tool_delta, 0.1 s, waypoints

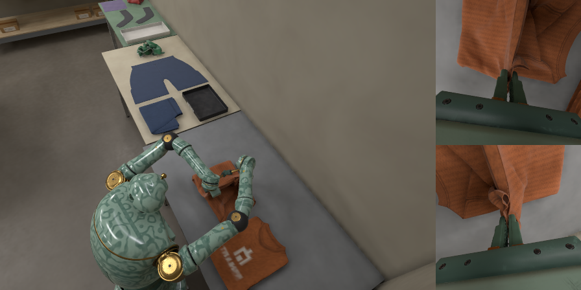R 188 1248 784, 3 96 27, -47 -22 85, 4. L 25 1245 692, 8 95 32, 47 25 -85, 6. Base. Camera 2193, 3 78 63, 100 -4 0

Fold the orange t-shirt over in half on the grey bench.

R504481518504498500499 L495520516497500500499 B500500500
